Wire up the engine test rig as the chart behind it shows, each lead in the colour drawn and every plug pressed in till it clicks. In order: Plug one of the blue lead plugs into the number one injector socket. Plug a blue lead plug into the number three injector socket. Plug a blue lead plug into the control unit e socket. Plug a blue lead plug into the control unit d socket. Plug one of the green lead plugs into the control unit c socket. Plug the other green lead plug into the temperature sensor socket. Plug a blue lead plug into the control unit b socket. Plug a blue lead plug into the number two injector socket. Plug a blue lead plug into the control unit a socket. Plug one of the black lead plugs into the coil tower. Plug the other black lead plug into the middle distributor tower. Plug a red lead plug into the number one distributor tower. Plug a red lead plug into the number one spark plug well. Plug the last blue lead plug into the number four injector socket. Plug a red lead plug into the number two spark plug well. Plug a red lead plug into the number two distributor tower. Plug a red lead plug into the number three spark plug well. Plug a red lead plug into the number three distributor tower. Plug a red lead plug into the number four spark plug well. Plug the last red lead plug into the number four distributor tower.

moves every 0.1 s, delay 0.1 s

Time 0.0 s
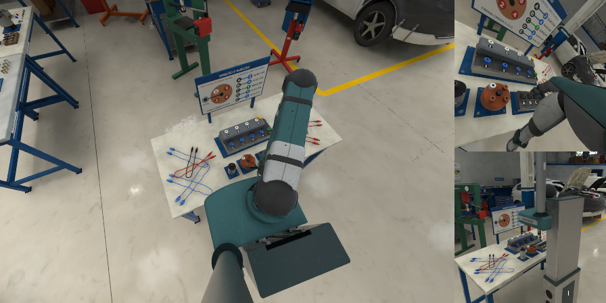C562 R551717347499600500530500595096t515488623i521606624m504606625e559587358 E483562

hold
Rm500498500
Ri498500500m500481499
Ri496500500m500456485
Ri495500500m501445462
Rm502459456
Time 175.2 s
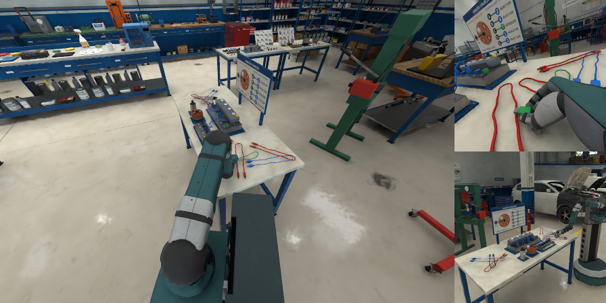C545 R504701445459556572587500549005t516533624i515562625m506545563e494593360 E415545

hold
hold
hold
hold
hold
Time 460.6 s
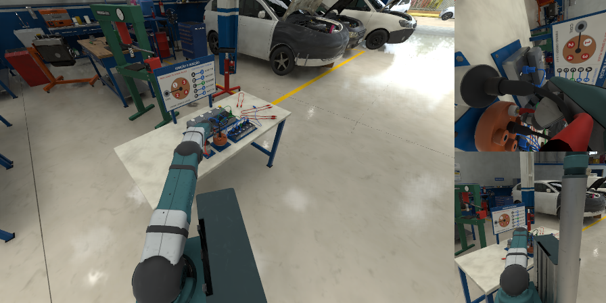C545 R480674477550578537441499581002t514535624i516558626m507545562e469601353 E397545

R502501501499500500500t505531486i506468484
R502501502497499499500i506468483
R502503501497499499500
R501505500i506467483
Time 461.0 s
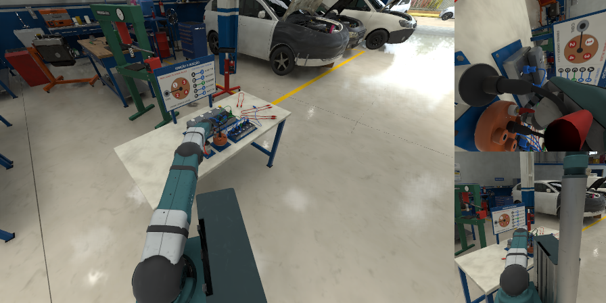C545 R480674478550579536441501581002t514535624i516558626m507545562e469602354 E397545

R501507500
R500508500
R501510499
R501511499499500500500
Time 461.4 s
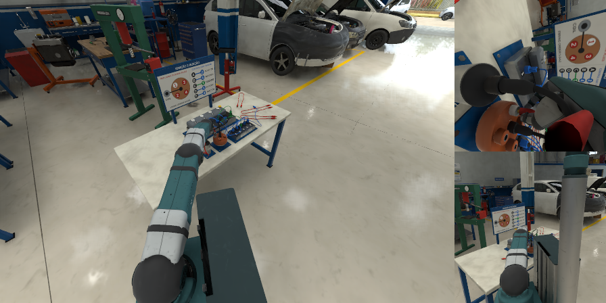C545 R480675478550579535441501581002t514535624i516558626m507545562e469604354 E397545

R501513499
R501514499
R501516499
R502518499
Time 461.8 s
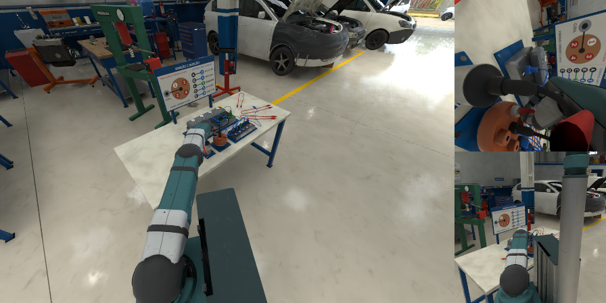C545 R480676478550579535441501581002t513535624i516558626m507545562e469605355 E397545

hold
hold
hold
hold
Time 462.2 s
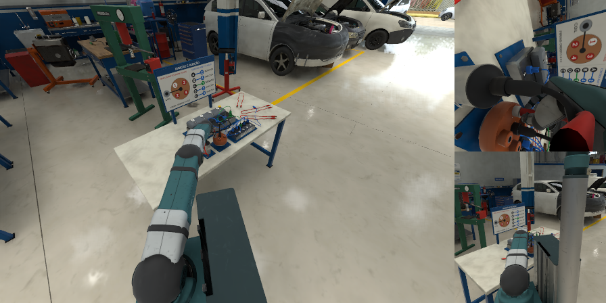C545 R480676478550579535441501581002t512535624i516558626m507545562e468605355 E397545

hold
hold
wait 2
R502507500500500500500t506528489i505472486m500500501
R501501500t504514495i502486494m500498504
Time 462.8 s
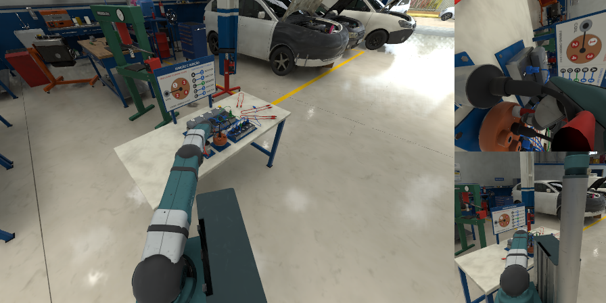C545 R480676478550579535441501581002t512535624i516558626m507545562e468605355 E397545

R501501500t503499500i500502499m500499509
R501501499t502495500i499508500m500499510
Rt502495500i499508500
R501501500t502495500i499506500
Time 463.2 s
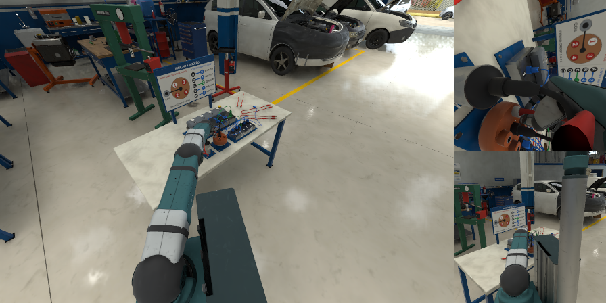C545 R480676477550579535441502581007t514531624i516562625m507543572e468604354 E397545

R501499500t501498500i500502500
R498494498m499500501
R491483493501499500500t500501500i500499500
R483471489501497500500
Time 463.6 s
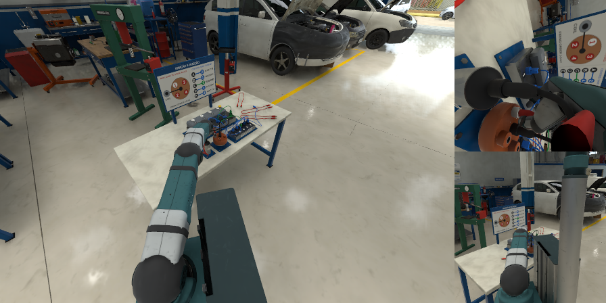C545 R479674476550580535441502581012t515528624i515566625m506543574e468599353 E397545

R475469485501496499500
R469474484500495500500
R465484483500495500500
R461491483500495500500
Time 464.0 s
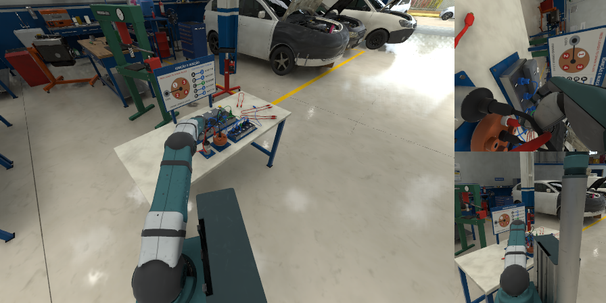C545 R470664472548579538437501578011t515528624i515565625m506543574e464586350 E397545

R459496482500494500500
R458496482499494500500
R459496482499494500500
R459496482500494500500
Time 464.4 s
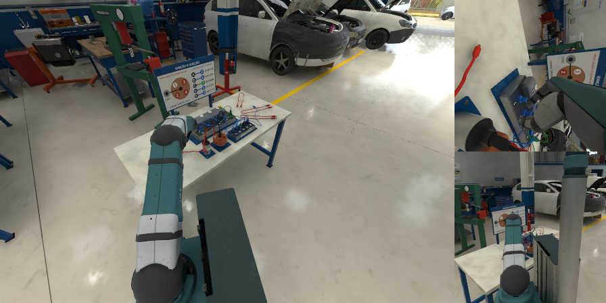C545 R453661464545579542431501572011t515528624i515565625m506543574e458577345 E397545

R458496482500494500500
R461496484500494500500
R475497490
R489500495
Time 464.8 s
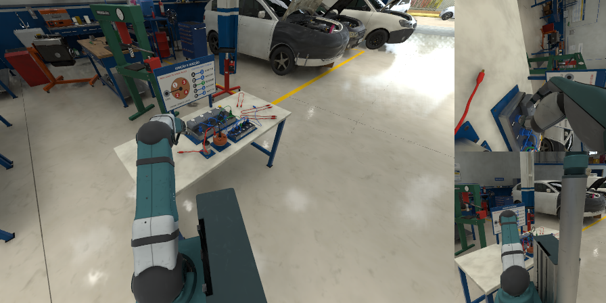C545 R437659458541579546425501566011t515528624i515565625m506543574e452571342 E397545

R498500499499500500500
hold
R499500500500500500500
hold
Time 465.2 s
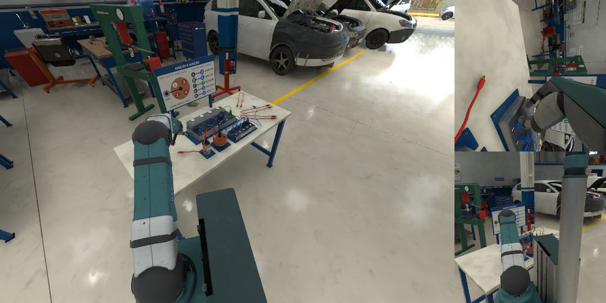C545 R434659457540579546424501565011t515528624i515565625m506543574e451571341 E397545

hold
R502499493499507508500t500499500i500502500
R504497486499514516500
R505496482499517520500i500501500
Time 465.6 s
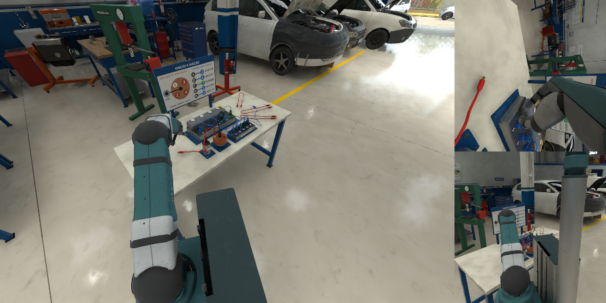C545 R434660455539581545426499567011t515528624i515565625m506543574e451570340 E397545

R505497482498517520500t500499500
R505498483498517520500
R506498483498517520500
R506498482498517520500
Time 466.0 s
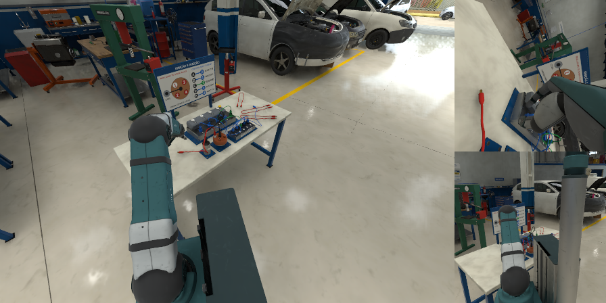C545 R436659448524590535447482583013t515527624i515566625m506543574e453563336 E397545

R506498481499517520500
R506498481499517521500
R506498481499517521500
R506499482499516521500
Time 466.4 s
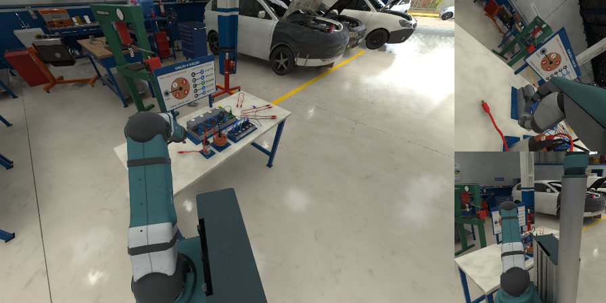C545 R437658439502595530480471593013t515527624i515566625m506543574e455557331 E397545

R506499482499516520500
R506499481499516521500
R506499481499516521500
R506499481499516521500
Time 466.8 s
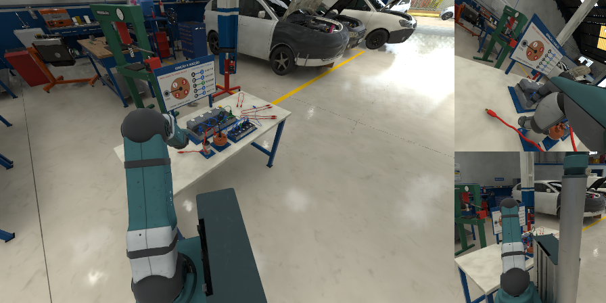C545 R439657432480593531511470595013t515527624i515566625m506543574e457553327 E397545

R506499481499515521500
R506500480499515521500
R505500480499515521500
R505500480500515522500
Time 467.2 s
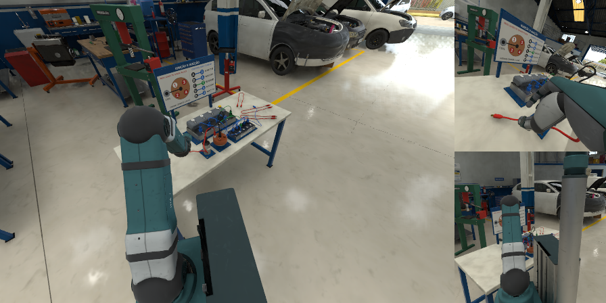C545 R440657425463586536535477591013t515527624i515566625m506543574e458550325 E397545

R505500480500515522500
R505501480500514522500
R504501481499513521500
R503500488499508513500
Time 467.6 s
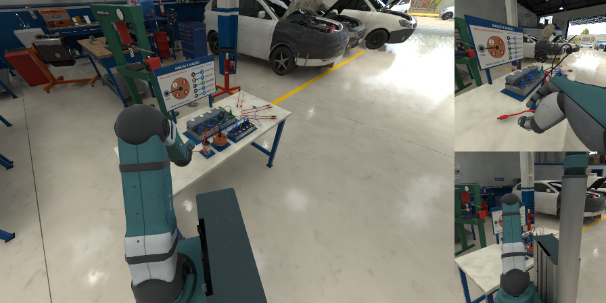C545 R442656416445569547561495579013t515527624i515566625m506543574e459548322 E397545

R501500496500503505500
hold
R500501500500500500500
hold
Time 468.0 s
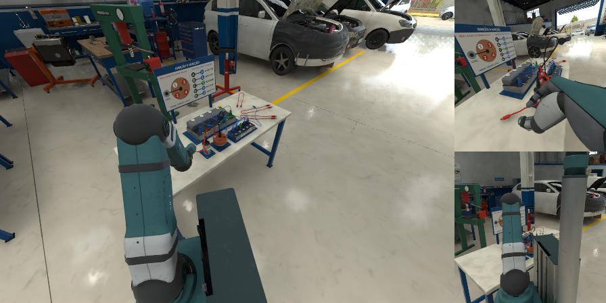C545 R442656414442565550565500576013t515527624i515566625m506543574e459548322 E397545

B500500505
B500500515
B500500527
R499500500 B500500538
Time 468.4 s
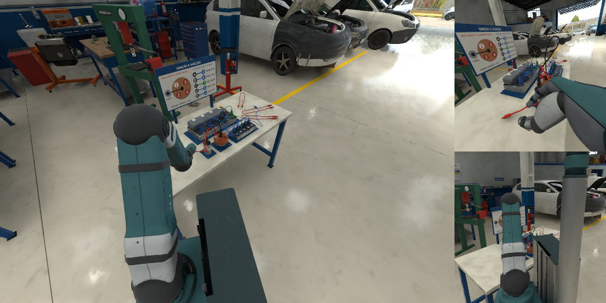C545 R442656414442565550565500576013t515527624i515566625m506543574e459548321 E397545

B500500549
R499500500 B500500558
B500500566
B500500572
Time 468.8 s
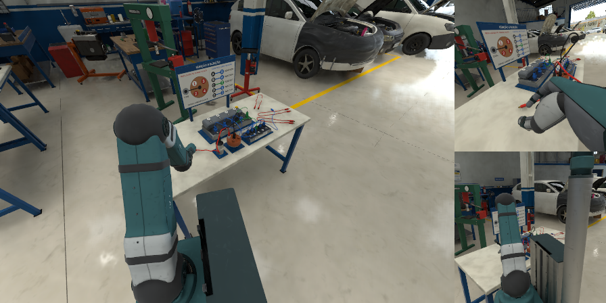C545 R442656414442565549565500576013t515527624i515566625m506543574e459548322 E397545

R499499500 B500500577
B500500581
R499500499 B500500584
R500500499500500500500 B500500585
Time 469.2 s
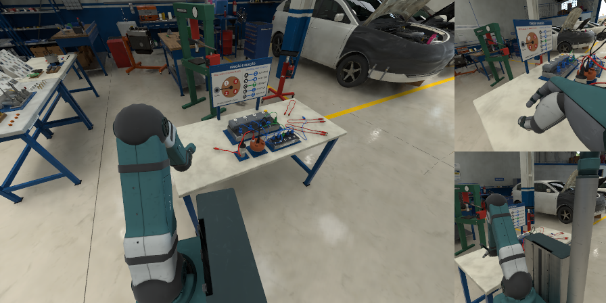C545 R442656414442565549565500576013t515527624i515566625m506543574e459548322 E397545

B500500583
R500500500 B500500581
B500500577
B500500571
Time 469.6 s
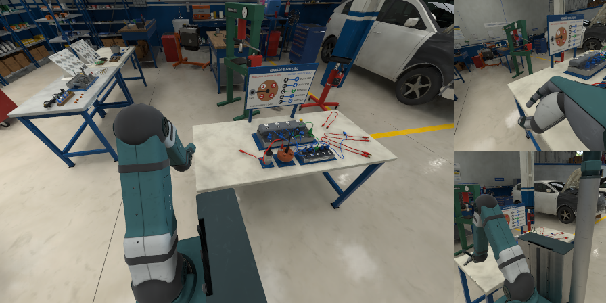C545 R442656414442565549565500576013t515527624i515566625m506543574e458548321 E397545

B500500564
B500500556
R500500500 B500500546
B500500536
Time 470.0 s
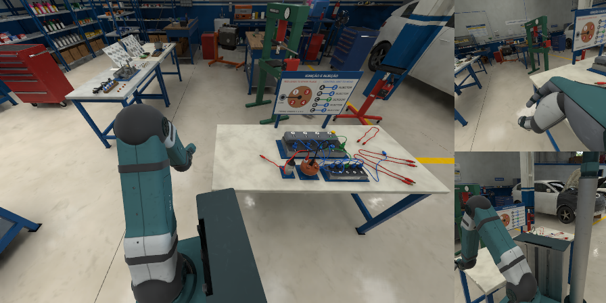C545 R442656414442565549565500576013t515527624i515566625m506543574e458548321 E397545

R501500500 B500500525
B500500514
R501500500 B498500503
B490500495
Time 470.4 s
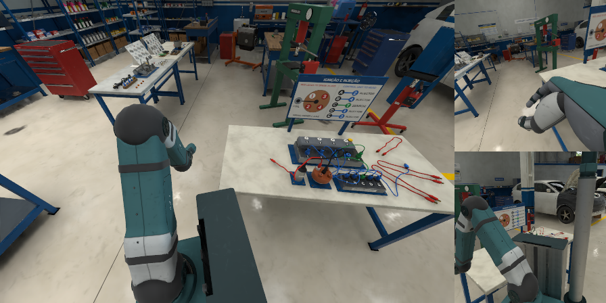C545 R442656414442565549565500576013t515527624i515566625m506543574e459548322 E397545

B480500487
B468501481
B458501475
R501499501 B449501471
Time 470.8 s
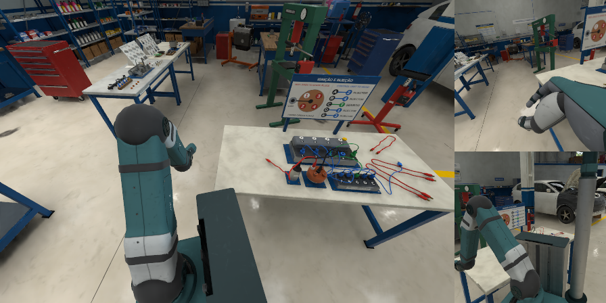C545 R442656414442565550565500576013t515527624i516566625m506543574e463548322 E397545

B442502467
R501500500500500500500 B435502462
B431503460
B429503459
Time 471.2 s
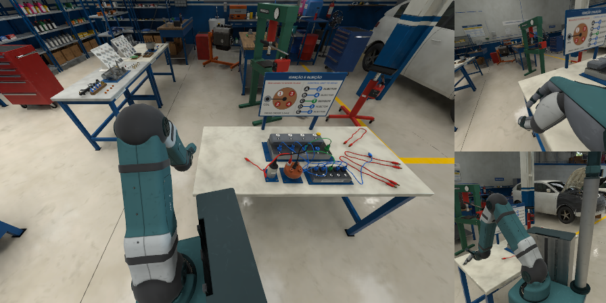C545 R442656414442565550565500576013t515527624i516566625m506543574e464548323 E397545

B429503459
B429502462
B432502463
B437502464
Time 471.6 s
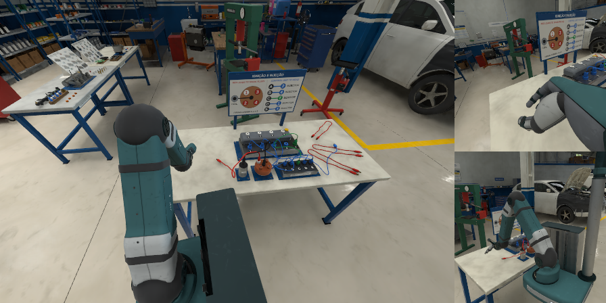C545 R442656414442565549565500576013t515527624i516566625m506543574e463548323 E397545

B444502467
B452502472
B462501478
B472501485
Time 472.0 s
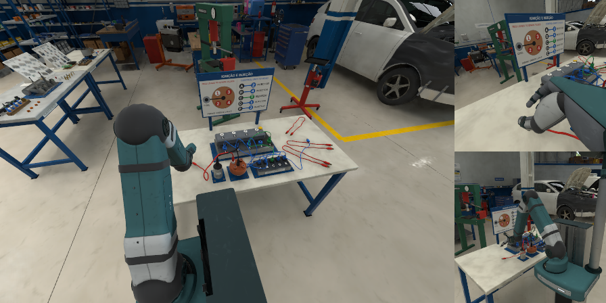C545 R442656414442565549565500576013t515527624i515566625m506543574e461548322 E397545

R498500499 B483501492
hold
hold
hold
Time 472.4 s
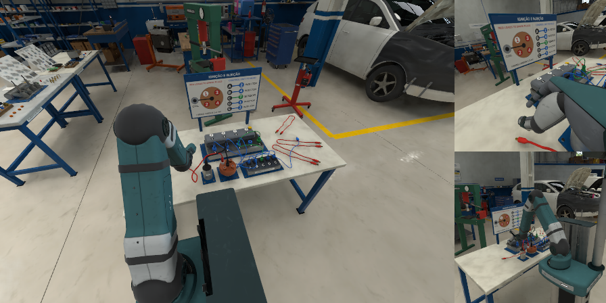C545 R442656414442565549565500576013t515527624i515566625m506543574e459548322 E397545

hold
hold
hold
hold
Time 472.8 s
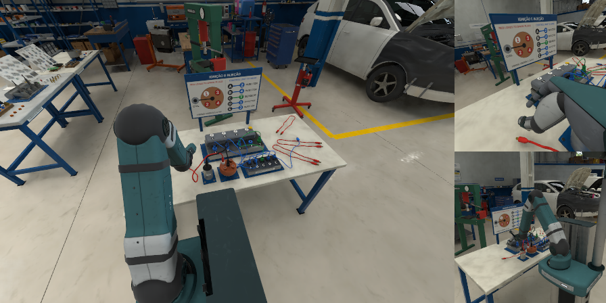C545 R442656414442565549565500576013t515527624i516566625m506543574e459548322 E397545

hold
R503525498500501500500 B500500500
R506550497
R505562497500501501500
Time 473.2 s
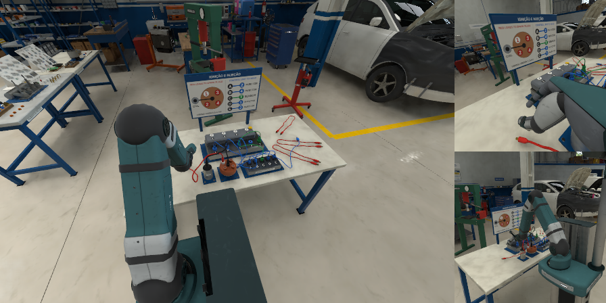C545 R443662414442565550565500576013t515527624i516566625m506543574e459553329 E397545

R503558499
R502547498
R502538499
R501528500500500500500
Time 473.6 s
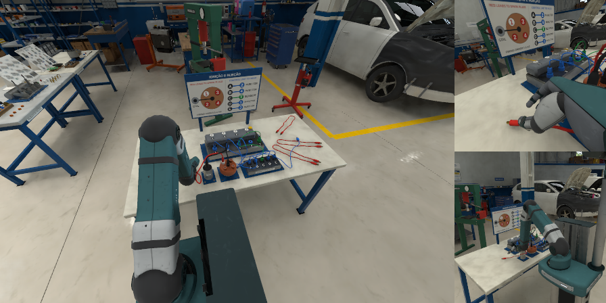C545 R444684413442564550566500575013t515527624i516566625m506543574e458569341 E397545

R501521500
R501511499
hold
R501500500
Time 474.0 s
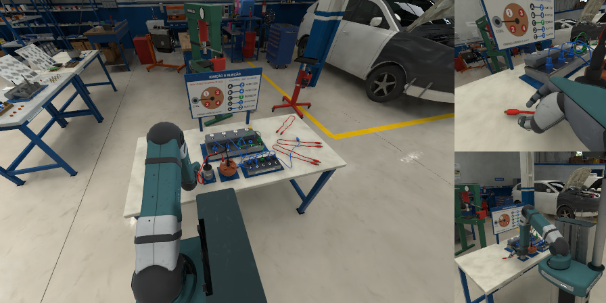C545 R444691413442564550566500575013t515527624i516566625m506543574e458574344 E397545

hold
R499501503
R491503514500499500500
R483506526501497500500
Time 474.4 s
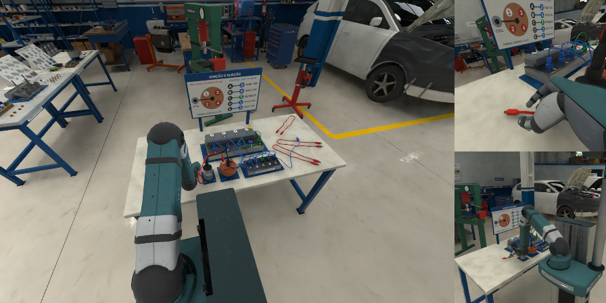C545 R444692414442564550566500575013t515527624i516566625m506543574e458574344 E397545

R482509528
R486511522500498500500
R492511512
R496512505
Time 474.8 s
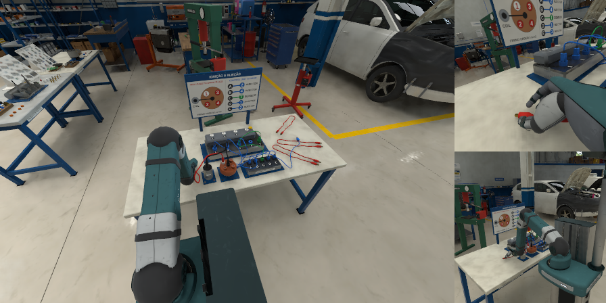C545 R437696424440564549563500578013t515527624i516566625m506543574e455580347 E397545

R499511502
R499509501
R500505500500500500500
R500502500
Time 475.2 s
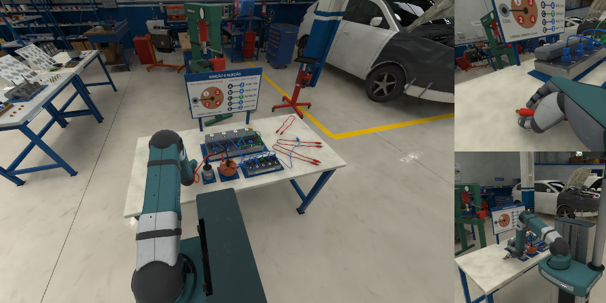C545 R436700424440564548563500578013t515527624i516566625m506543574e454585349 E397545

hold
R500500500
hold
Rt500505500i500496500
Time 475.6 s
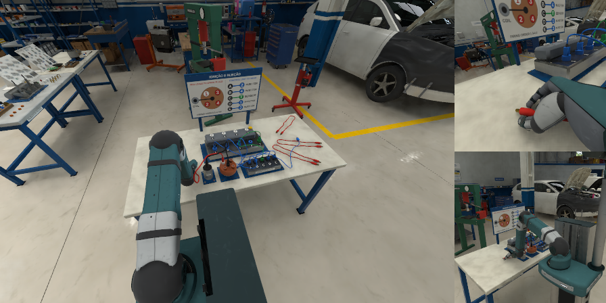C545 R436700425440564548563500578013t515527624i516566625m506543574e454585349 E397545

hold
Ri500496500
Rt500504500i500496500
Rt500504500i500496500
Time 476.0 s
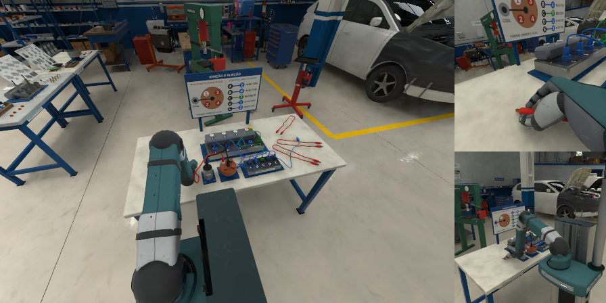C545 R436700425440564548563500578006t515532624i516562625m506543574e454585349 E397545

Rt500504500i500495500
Rt500503499i500496499
Rt501509497i502490497m500500498
Rt501515495i503485494m500500497
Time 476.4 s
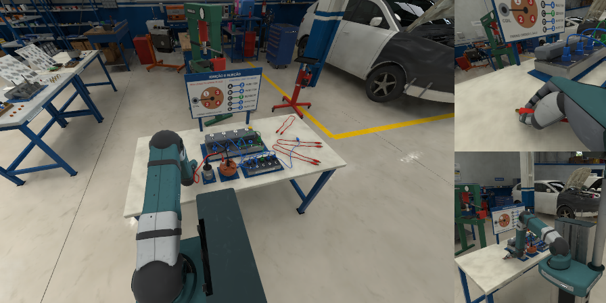C545 R436700425440564548563500578003t515533624i516560626m506543574e454585349 E397545

Rt501516495i503484494
Rm500500497
Rm500500497
Rm500500497
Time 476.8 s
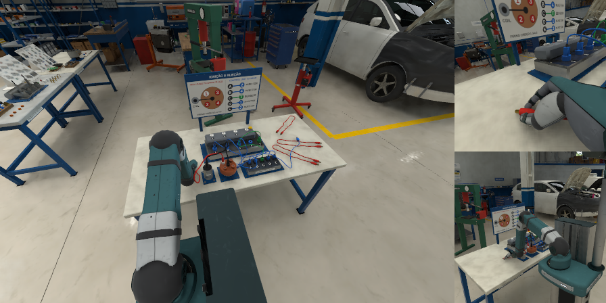C545 R436700425440564548563500578002t514534624i517559625m506544571e455585349 E397545

Rm500500497
hold
Rm500500497
hold
Rm500500497
hold
Rm500501498
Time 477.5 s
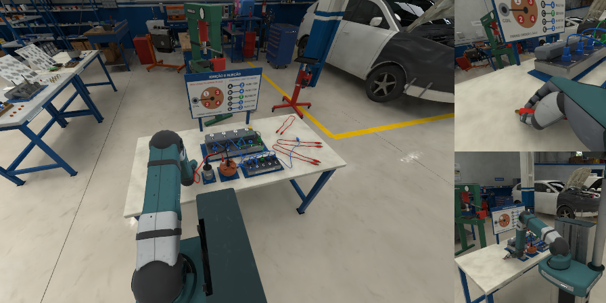C545 R436700425440564548563500578002t514534624i517559625m506544565e454585349 E397545

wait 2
R500501500t502512496i501489496m500500499
R500502500t501509497i500492497
Rt501507498i500494498
Rt501505499i500495499m500500501
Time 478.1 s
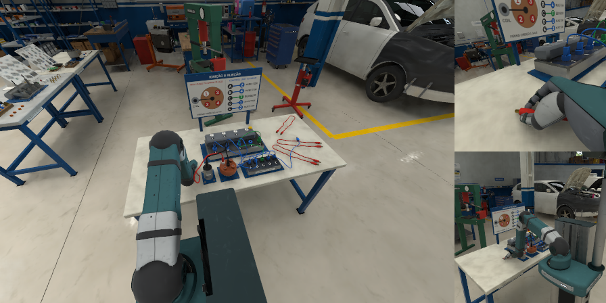C545 R436700425440564548563500578003t514534624i516559625m506545563e454585349 E397545

Ri501495499m500500502
Rt501504499i501496499m500500503
Rt500503499m500499503
Ri500496499m500499503
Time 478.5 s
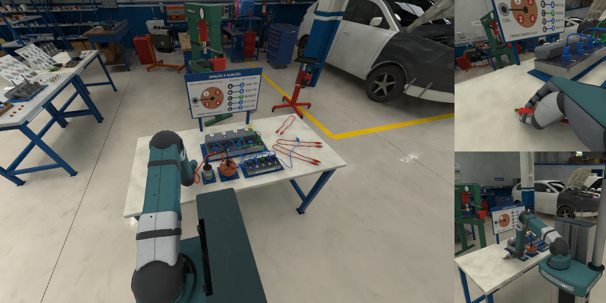C545 R436700425440564548563500578004t515533624i516560626m506545565e454585349 E397545

Rt500504499i500495499m500499503
Rt500510497i501490497m500500502
Rt501516495i502484494m500501499
R500499500t501518494i503483493m500500497
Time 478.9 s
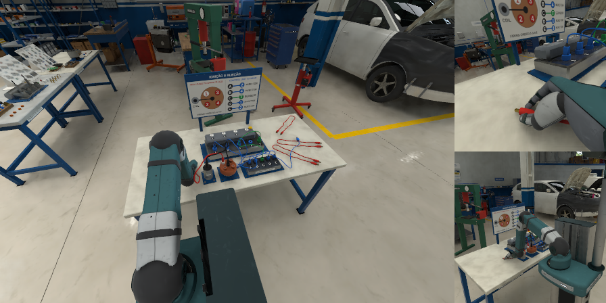C545 R436700425440564548563500578003t515533624i516559626m506543568e454585349 E397545

R500497500m500500497
R500494500m500500497
R500490500
R500483500t503517494m500501498
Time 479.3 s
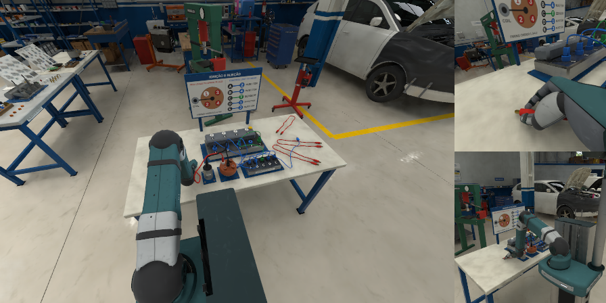C545 R436699424440564548563500578002t513534624i516558625m506544565e455584348 E397545

R500477500
R499472500
R499472500
R499482500
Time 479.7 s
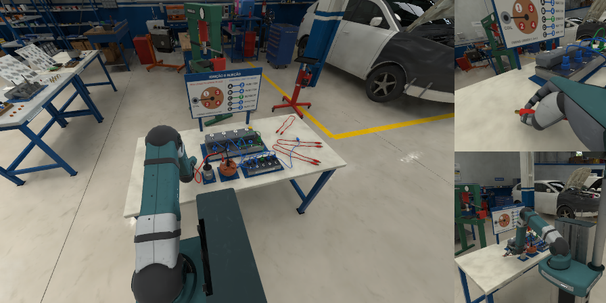C545 R436689425440564548563500578002t513534624i516558625m506545563e455575344 E397545

R500492500
hold
hold
R505477508501497493500
